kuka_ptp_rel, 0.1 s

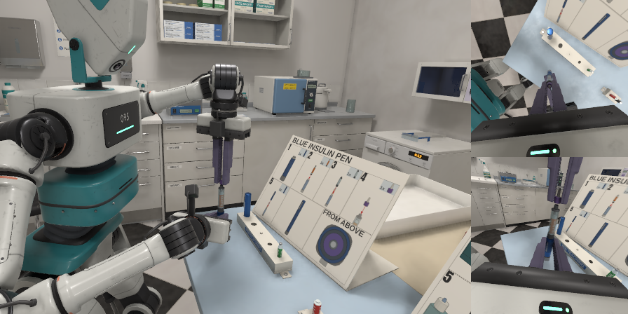R joints 17 45 -27 114 -78 54 -55, 420 -47 91, 16 93 -32, 98 -17 0, 19. L joints 106 5 -86 83 106 -97 151, 422 -40 201, 0 -1 -100, 95 -31 0, 12. Torso joints 352. Base. Camera 521 -762 489, -9 95 -30, 99 10 4

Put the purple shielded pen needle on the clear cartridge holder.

R: GRIP(0.0)
L: PTP_REL {A1 -0.07, A2 0.03, A3 -0.04, A4 0.08, A5 -0.06, A6 0.07, A7 0.03}
L: GRIP(7.5)
